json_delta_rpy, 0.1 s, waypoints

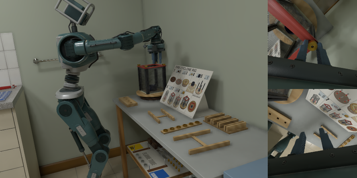R 564 -49 1066, -1 -1 -100, 90 -43 0, 36. L 604 295 1027, 0 0 -100, 65 76 0, 23. Base. Camera 321 -1581 1251, 4 97 -23, 99 -6 -8

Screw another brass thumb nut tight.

{"right": {"position": {"x": -9.9, "y": 24.5, "z": -0.6}, "rotation": {"roll": 0.0, "pitch": -0.1, "yaw": 24.3}}, "left": {"position": {"x": -0.1, "y": -0.1, "z": 0.0}, "rotation": {"roll": 0.1, "pitch": 0.0, "yaw": 0.0}, "grip": 0.00}}
